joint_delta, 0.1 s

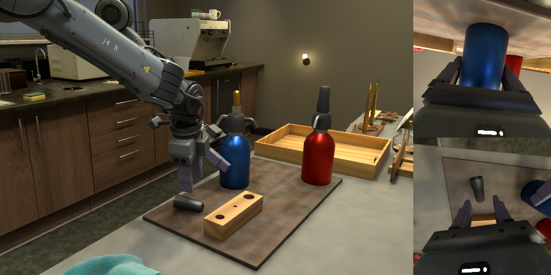R joints -19 19 -37 89 -13 -52 77, 205 -99 97, 8 18 -98, 42 89 20, 48. L joints -13 -2 -2 51 -32 14 -31, 329 57 82, 69 -55 -47, 63 78 0, 86. Torso joints 748. Base. Camera 181 -857 432, 7 95 -29, 100 -8 0

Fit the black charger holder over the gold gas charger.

R500497502495502497503500 L501501499497499506497492
